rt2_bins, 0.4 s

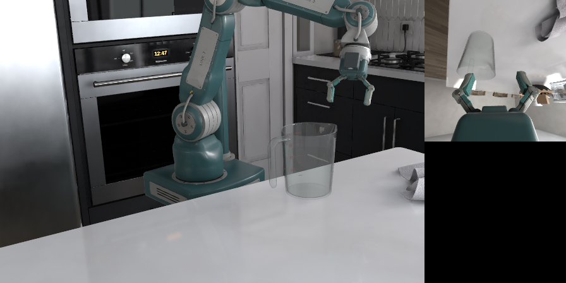R 494 76 185, 16 -43 -89, 90 43 -4, 70. Base. Camera 1189 -873 435, -75 60 -28, 63 77 -5

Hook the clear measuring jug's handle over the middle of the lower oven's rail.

0 139 110 119 125 127 127 1 128 128 128
